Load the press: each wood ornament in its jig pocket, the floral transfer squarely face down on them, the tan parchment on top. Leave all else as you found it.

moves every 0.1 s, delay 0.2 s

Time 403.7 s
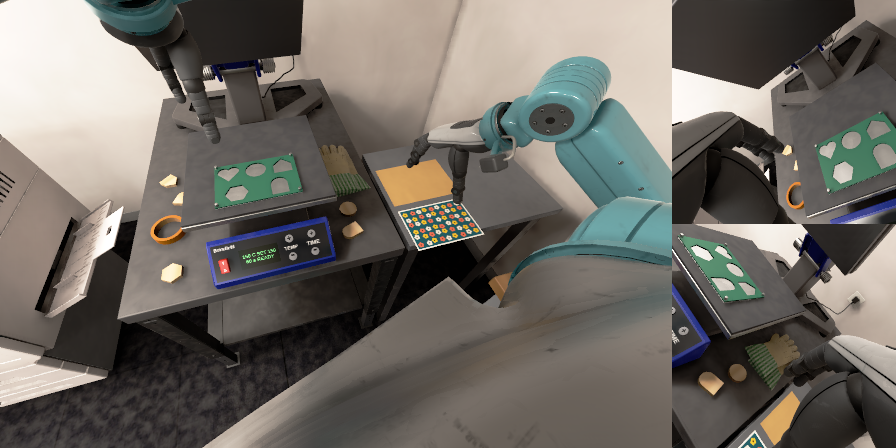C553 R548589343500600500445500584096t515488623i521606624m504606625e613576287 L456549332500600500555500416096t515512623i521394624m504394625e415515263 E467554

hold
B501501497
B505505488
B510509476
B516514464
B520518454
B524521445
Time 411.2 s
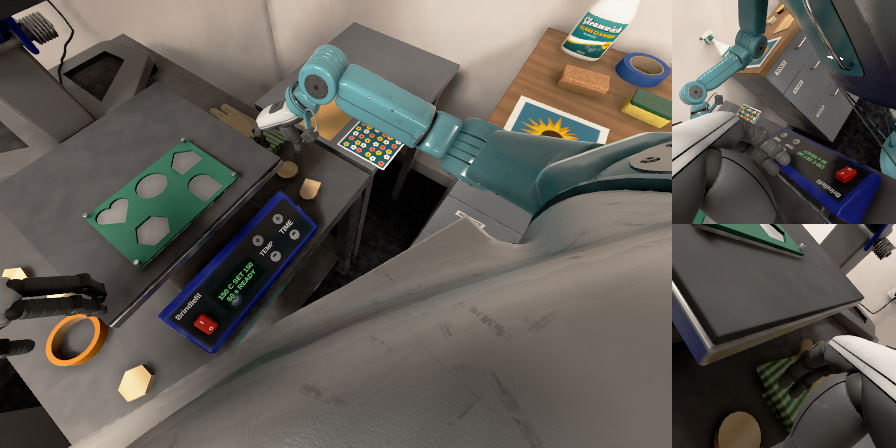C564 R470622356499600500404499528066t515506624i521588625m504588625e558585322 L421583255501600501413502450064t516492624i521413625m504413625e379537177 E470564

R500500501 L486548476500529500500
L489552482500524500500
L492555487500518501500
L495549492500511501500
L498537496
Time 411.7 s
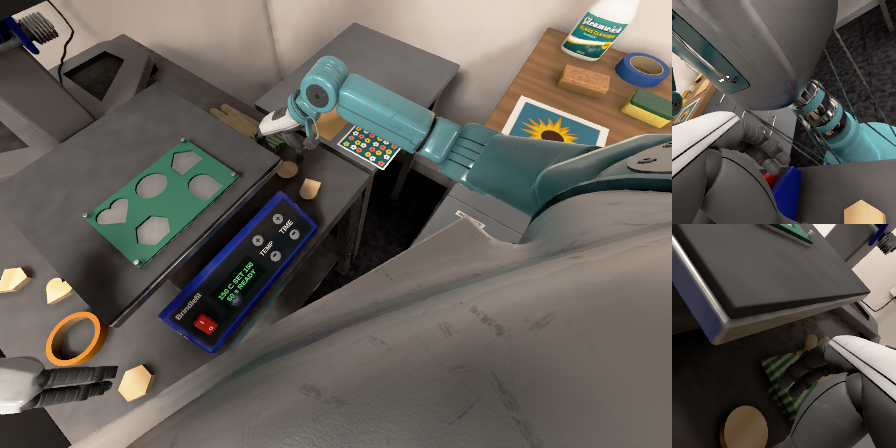C564 R470625356499600500404499529066t515506624i521588625m504588625e558586321 L413607241503600500400503501064t516492624i521413625m504413625e379542177 E470564

L500521499500501501500
L500508500
hold
hold
L500501500
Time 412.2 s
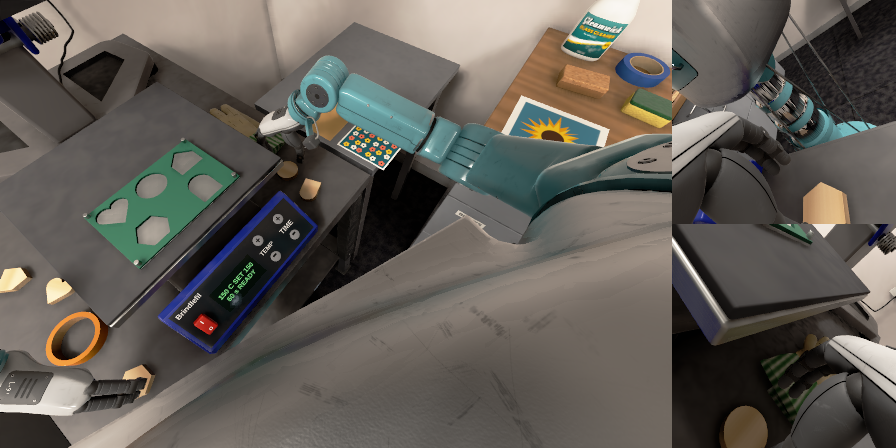C564 R470625356499600500404499529066t515506624i521588625m504588625e558586321 L411624238502600500401502511064t516492624i521413625m504413625e379549181 E470564

L500507500
L500514500
L500518500
L500520499e500507506
L500519499e499504506
L500516500t500497500i500503500m500503500e500506505
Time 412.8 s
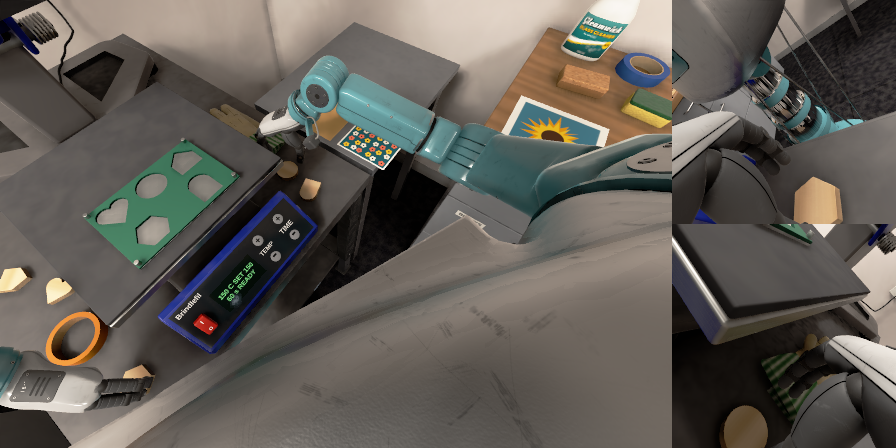C564 R470625356499600500404499529066t515506624i521588625m504588625e558586321 L411630238502600500401502511064t516492624i521413625m504413625e379551182 E470564

L500511500t500495500i500505500m500505500
L500508500i500505500m500505500
L500505500t499495500i500505500m500505500
L500503500t499496500i500505500m500505500
Lt500496500i500505500m500505500
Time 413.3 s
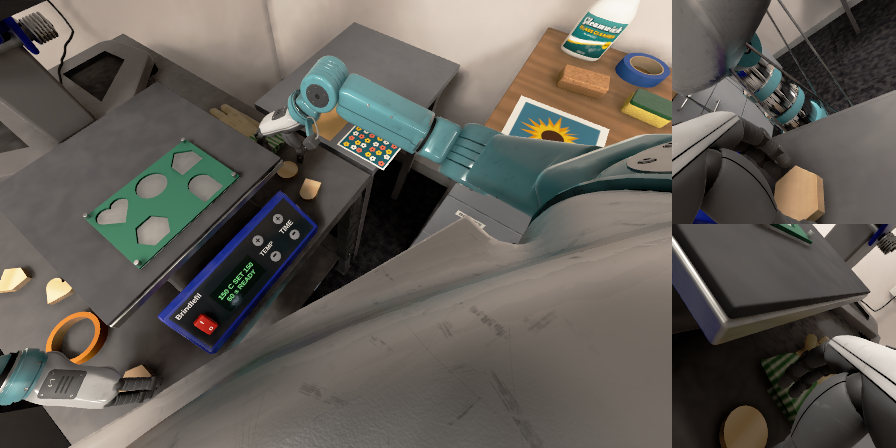C564 R470625356499600500404499529066t515506624i521588625m504588625e558586321 L411637238502600500401502511056t516488624i521417625m504418625e379554184 E470564

Lt500496500i500505500m500505500
Lt500501500i500505500m500501500
Lt500497500i500502500
L500499500t501491499i500504499m500502499
L500496500t501486498i500505499m500504499
L500490500i500506499
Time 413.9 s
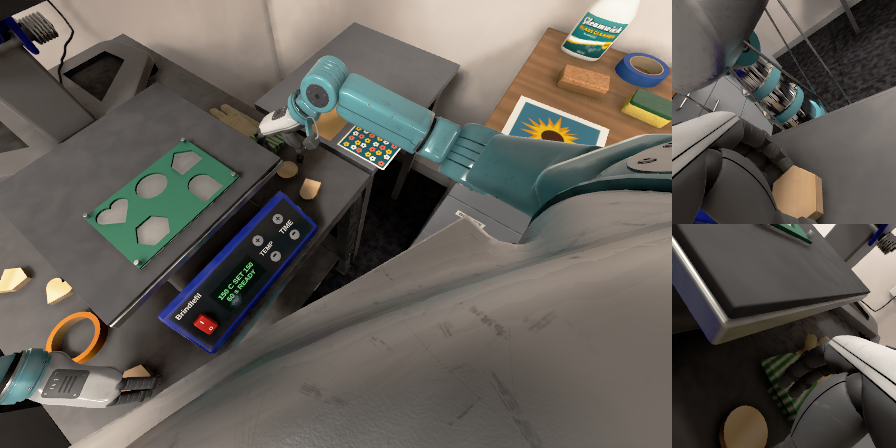C564 R470625356499600500404499529066t515506624i521588625m504588625e558586321 L411638238502600500401502511048t515487624i521424626m504423626e379554185 E470564

L500482500t501487498i500508499m500505499
L500473500500499499500
L500457501500497499500
L501444503500494500500
L503439508500490500500
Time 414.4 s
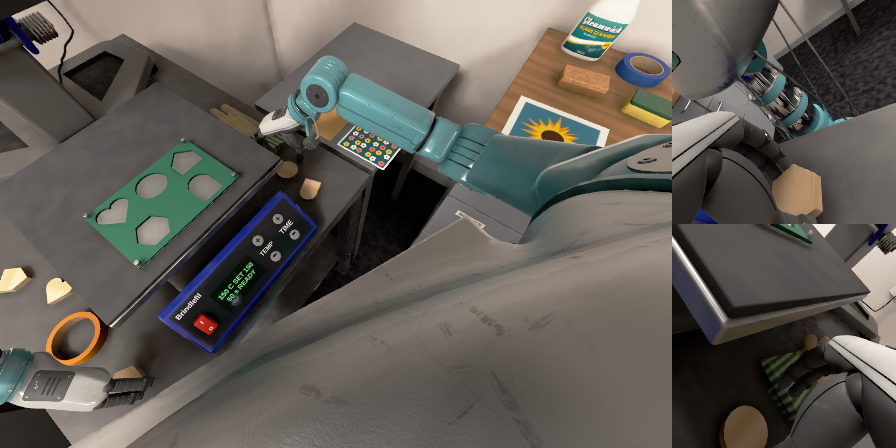C564 R470625356499600500404499529066t515506624i521588625m504588625e558586321 L411630238502600500401502510046t515484624i521423625m504423625e379551182 E470564

L504439516499488500500
L507444528499487499500
L510452539500486499500
L513466551500486500500
L515479558500486500500e490516549
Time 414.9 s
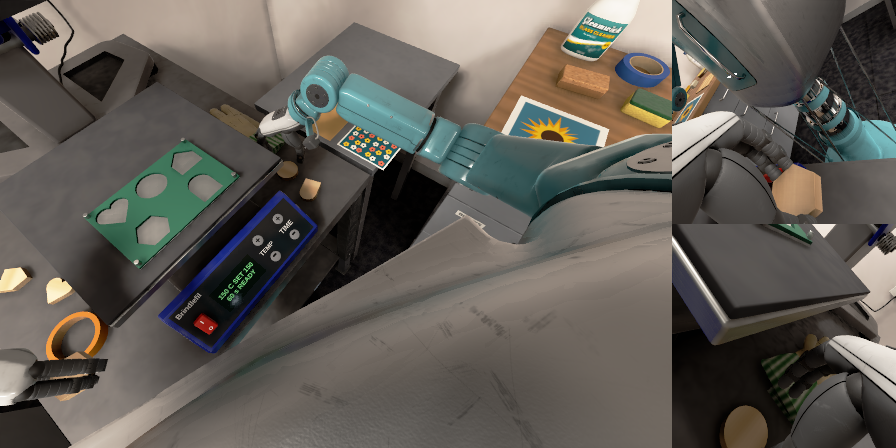C564 R470625356499600500404499529066t515506624i521588625m504588625e558586321 L413599245502600500400502492046t515484624i521423625m504423625e379541178 E470564

L516490563500486499500
L516497564501486500500
L516503562501488500500
L516506558501491500500
L512511544
